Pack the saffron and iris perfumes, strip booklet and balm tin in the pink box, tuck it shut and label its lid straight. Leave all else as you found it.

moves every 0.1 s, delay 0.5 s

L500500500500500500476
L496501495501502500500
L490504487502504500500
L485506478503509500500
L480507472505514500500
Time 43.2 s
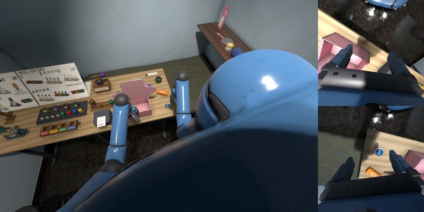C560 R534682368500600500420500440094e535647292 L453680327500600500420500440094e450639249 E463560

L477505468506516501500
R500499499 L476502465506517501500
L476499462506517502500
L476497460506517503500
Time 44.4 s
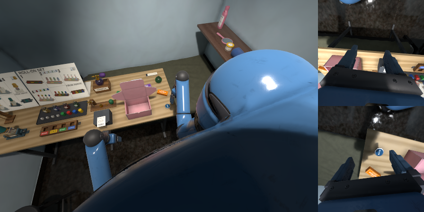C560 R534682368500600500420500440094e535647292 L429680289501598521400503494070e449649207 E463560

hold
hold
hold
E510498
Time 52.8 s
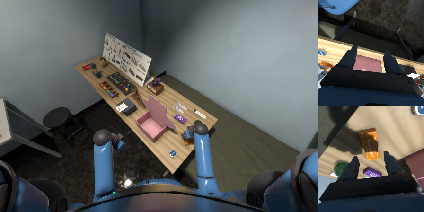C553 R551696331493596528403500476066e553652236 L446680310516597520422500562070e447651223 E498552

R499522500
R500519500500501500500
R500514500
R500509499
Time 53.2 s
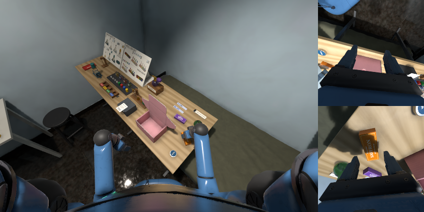C553 R551698331493596528403500476066e553652236 L446680310516597520422500562070e448651223 E498552

R500505500
R500502500
hold
R500500500500500500464
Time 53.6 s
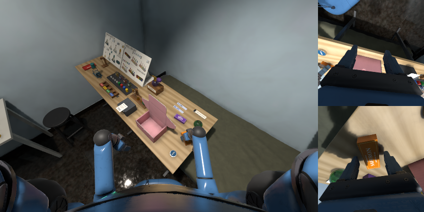C553 R551706332493596528403500476066e553652235 L446680310516597520422500562070e447651223 E498552

hold
hold
hold
hold
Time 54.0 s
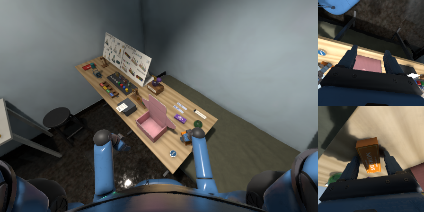C553 R551709332493596528403500477066e553652235 L446680310516597520422500562070e447651223 E498552

hold
R500499500
R500494500
R500487500
R500478499
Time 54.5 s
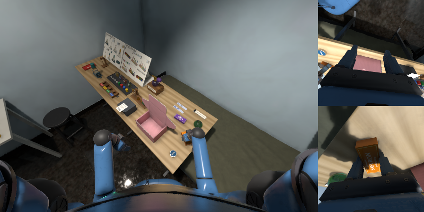C553 R551709332493596528403500476041e553652235 L446680310516597520422500562070e447651223 E498552

R500470500
R500472500
R500479500
R500488500
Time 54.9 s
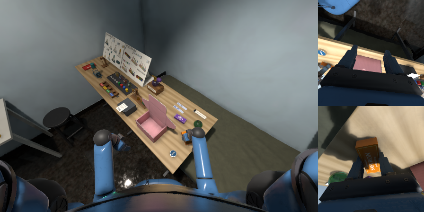C553 R551707332493596528403500477041e553652235 L446680310516597520422500562070e447651223 E498552

hold
hold
hold
R499490499
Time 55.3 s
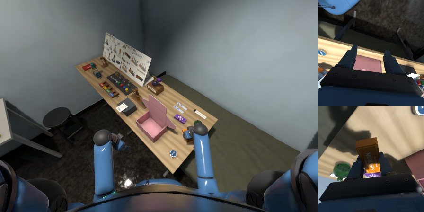C553 R551696331493596528403500477041e553652236 L446680310516597520422500562070e448651223 E498552

R497480496
R490475486
R480474474
R471482466
R466493464
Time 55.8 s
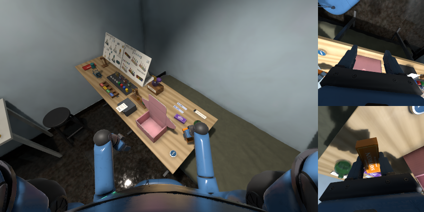C553 R551694331493596528403500477041e553652236 L446680310516597520422500562070e447651223 E498552

R460500468500501501500
R455503477499503501500
R452502493498507501500
R452498509498510501500
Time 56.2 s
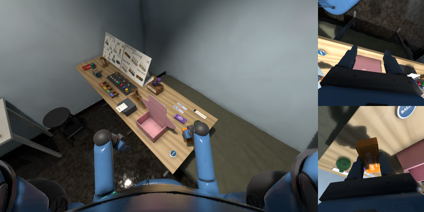C553 R546684325494596529403500477041e553652232 L446680309516597520422500562070e447651223 E498552

R458496521498514501500
R465495528498517501500
R472494529498518500500
R477494527499518500500
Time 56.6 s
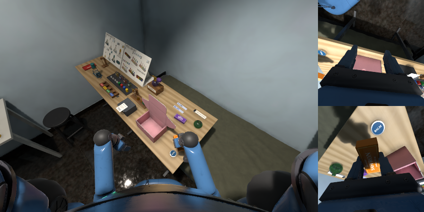C553 R529683312494596529402501479041e559651225 L446680310516597520422500562070e447651224 E498552

R481495525500518500500
R484495523500518500500
R485496522500518500500
R487497521500517500500
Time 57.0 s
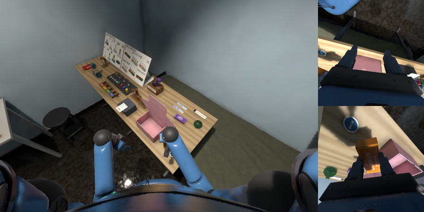C553 R510681320499596527400499500041e553652241 L446680309516597520422500562070e448651223 E498552

R488498519501517499500
R489499518502518499500
R489500518502518500500
R490503517502517500500
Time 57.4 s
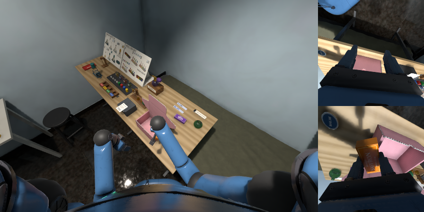C553 R501679331507597524404500528041e542650256 L446680310516597520422500562070e447651223 E498552

R492515515502514499500
R493529513501510499500
R496539507501505500500
R499543502
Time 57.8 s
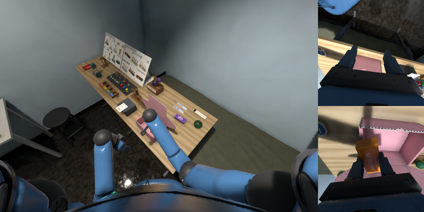C553 R496679340515596522416501554041e533646266 L446680309516597520422500562070e448651223 E498552

R501539499
R501531499
R500522499
R500515500
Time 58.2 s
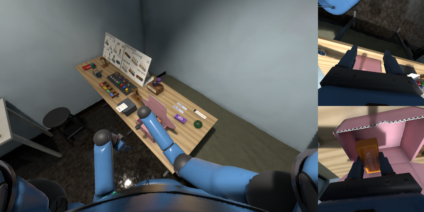C553 R492686347521596520430501571041e528642273 L446680310516597520422500562070e448651223 E498552

R500509500
R500506500500500500510
R500503499500500500509
hold
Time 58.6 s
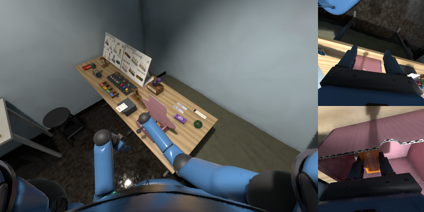C553 R492703348521596520430500572041e528643273 L446680310516597520422500562070e447651223 E498552

hold
R500500500
hold
hold
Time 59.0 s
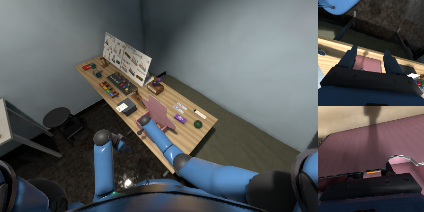C553 R492708348521596521430500572041e528643273 L446680309516597520422500562070e448651223 E498552

hold
hold
R500494500
R500486500
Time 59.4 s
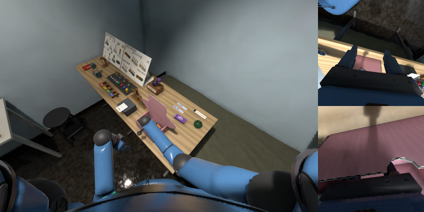C553 R492708348521596521430500572050e528643273 L446680310516597520422500562070e448651223 E498552

R500475500
R501465500
R500456500
R501453499499499500500
R503464496498492500500
R506479492496485500500
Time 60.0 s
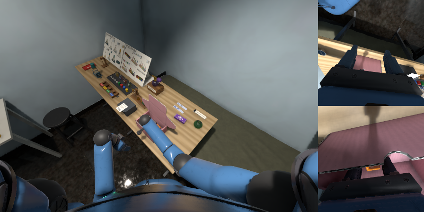C553 R492705348521596521430500572050e528643273 L446680310516597520422500562070e448651223 E498552

R509490489495483500500
R512497486496482500516
R514500484497482500500
R516502483497482500500
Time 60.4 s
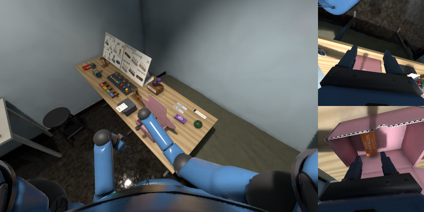C553 R492687348520596521430500571050e528643273 L446680310516597520422500562070e448651223 E498552

R518504482497482500500
R520505480497482500500
R522505479497482500500
R524505478497482501500
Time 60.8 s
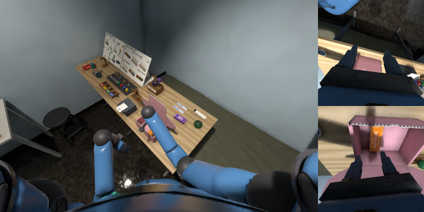C553 R496681343515597520414503551050e533645269 L446680309516597520422500562070e448651223 E498552

R527505478498482501500
R529504478498482501500
R532503479499482501500
R535502481499482500500
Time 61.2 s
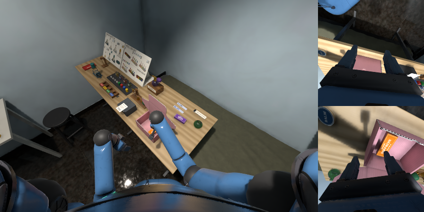C553 R504682335509598519403504525066e540649260 L446680310516597520422500562070e448651223 E498552

R538500485499482500500
R541498492499482501500
R540497508500482501500
R536497525500482500500
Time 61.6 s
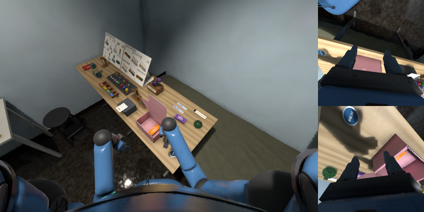C553 R515685325502599517400503496066e549652248 L446680310516597520422500562070e447651223 E498552

R526498539500482500500
R516498548501482501500
R510499553501483501500
R505500553502484501500
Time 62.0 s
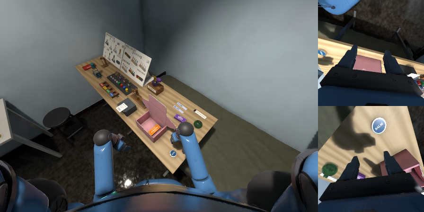C553 R532685318495599515405501468066e554652236 L446680310516597520422500562070e447651223 E498552

R502501553502485501500
R500503553502488500500
R498506553502491500500
R497511550501494500500
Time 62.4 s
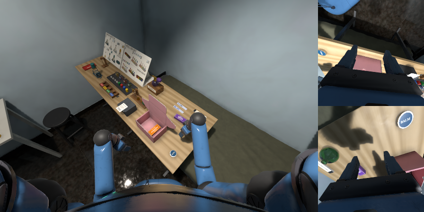C553 R545684334489598514418499443066e553652250 L446680310516597520422500562070e448651223 E498552

R498519537501497500500
R498526521501499500500
R499523509
R499514502
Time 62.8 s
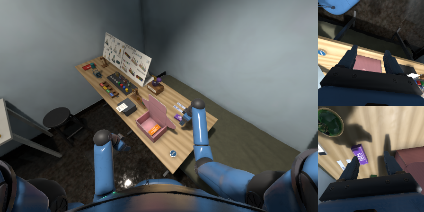C553 R546685357485598513433499426066e554647272 L446680310516597520422500562070e447651223 E498552

R499507499
hold
hold
R500500500
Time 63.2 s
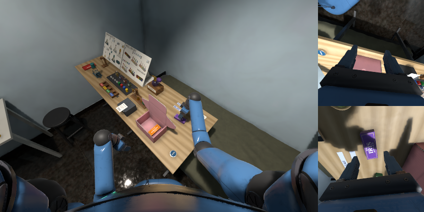C553 R546693373483598512438499422066e554640286 L446680309516597520422500562070e448651223 E498552

R500501500
R500506499
R499512499
R499519498
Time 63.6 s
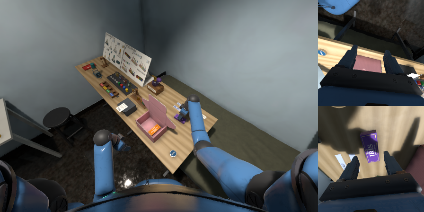C553 R545697374484598513438500422066e554640287 L446680310516597520422500562070e447651223 E498552

R499521498
R499518499
R499513500
R500509500
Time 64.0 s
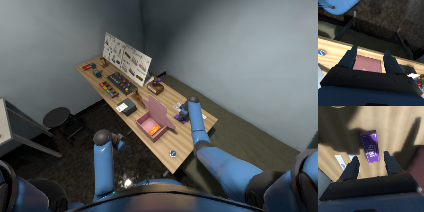C553 R545698374484598513438500422066e554640287 L446680310516597520422500562070e447651223 E498552

R500505500
R500502500
hold
hold
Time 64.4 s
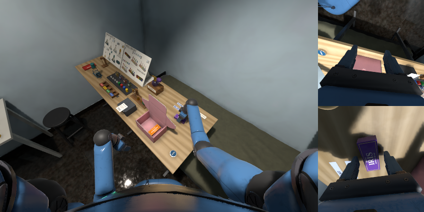C553 R545707374484598513438500422066e554640287 L446680310516597520422500562070e447651223 E498552

R500499500500500500464
hold
hold
hold
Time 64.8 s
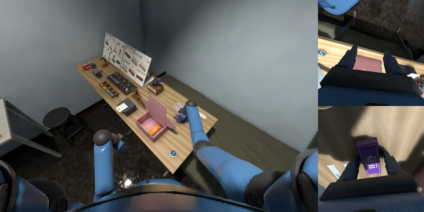C553 R545710374484598513438500422066e554639287 L446680310516597520422500562070e447651223 E498552

hold
hold
hold
R500495499
R500488499
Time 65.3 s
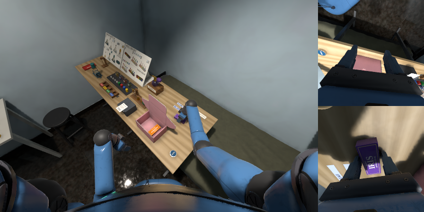C553 R545710374484598513438500422048e554639287 L446680310516597520422500562070e447651223 E498552

R500477500
R500469500
R500471500
R500479500
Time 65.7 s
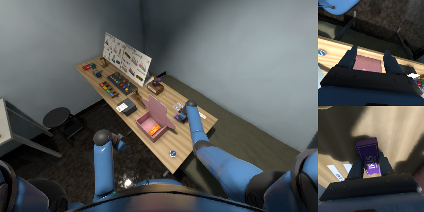C553 R545709374484598513438500422041e554639287 L446680310516597520422500562070e447651223 E498552

R500489501
R500496501
R500499500
hold
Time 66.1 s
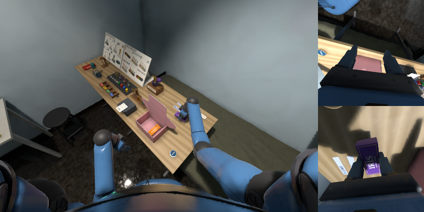C553 R545699374484598513438500422041e554640286 L446680310516597520422500562070e447651223 E498552

R500498499
R500490499
R500480497500501500500
R502471485500502500500
R503468471499503500500
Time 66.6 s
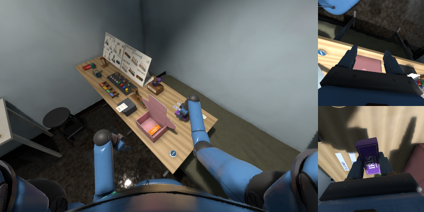C553 R545695374484598513438500422041e554640286 L446680309516597520422500562070e447651223 E498552

R504477459499505500500
R506489450499507500500
R507499446498511500500
R506504446497513499500
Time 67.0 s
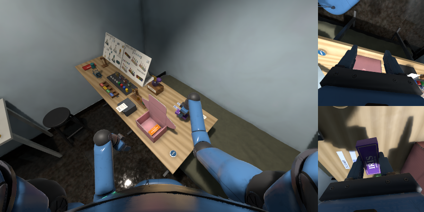C553 R545690373484598513437500422041e554640286 L446680309516597520422500562070e447651223 E498552

R506507447497515499500
R505509447497516499500
R504510447498517499500
R502510447498517499500
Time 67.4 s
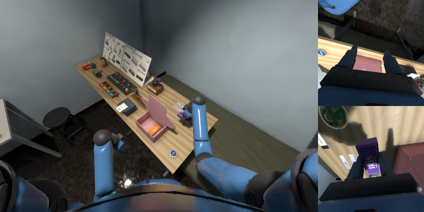C553 R547680356485598514431500427041e554647272 L446680309516597520422500562070e448651223 E498552

R499510447498517500500
R494511449499517500500
R485510454499517499500
R474508463499518499500
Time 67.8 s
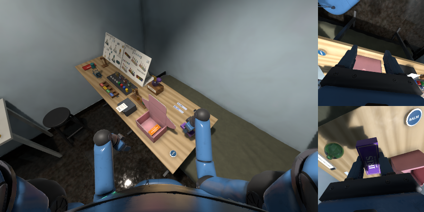C553 R549683333489599514417499445041e553652249 L446680309516597520422500562070e447651223 E498552

R463504486499518499500
R456498509499518500500
R455494525500518500500
R458493533500518500500
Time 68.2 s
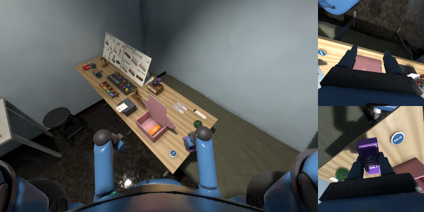C553 R548687309494599514405499469041e553651224 L446680310516597520422500562070e447651223 E498552

R461492535500518500500
R463491535501518500500
R464491536502518500500
R466491537502518500500
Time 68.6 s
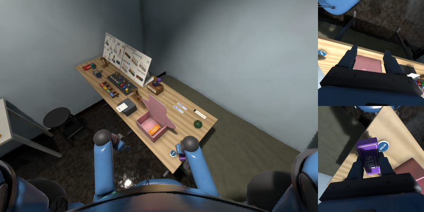C553 R533689302500599514400501497041e560650222 L446680310516597520422500562070e447651224 E498552

R467492538502518500500
R467492538502518500500
R468492538502518500500
R468493539502517500500
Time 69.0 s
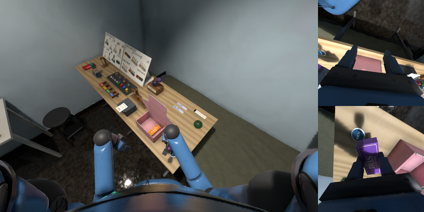C553 R516686317505599514403502525041e552652243 L446680309516597520422500562070e448651223 E498552

R467495540502515500500
R468498539503511500500
R474510534502507500500
R481523526501503500500
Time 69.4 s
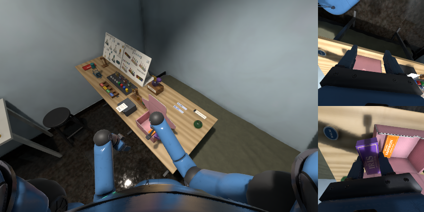C553 R501683334510598514414502551041e538648263 L446680310516597520422500562070e447651223 E498552

R489536514
R497544504501500501500
R501541499
R501532499
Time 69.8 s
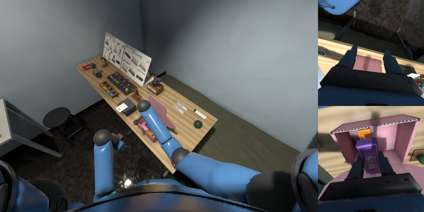C553 R486681352515598514428501570041e524638280 L446680310516597520422500562070e448651223 E498552

R501523499
R501516499
R500511500
R500507500500500500510
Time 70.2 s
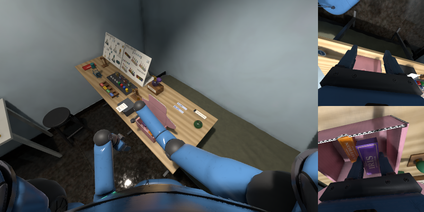C553 R481696359516598514431501572041e519632286 L446680309516597520422500562070e448651223 E498552

R500503499500500500509
hold
hold
hold
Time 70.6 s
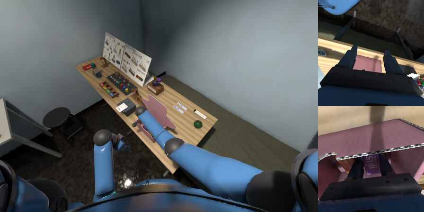C553 R481707359515598515431500572041e518631287 L446680310516597520422500562070e448651223 E498552

hold
hold
hold
R501493500
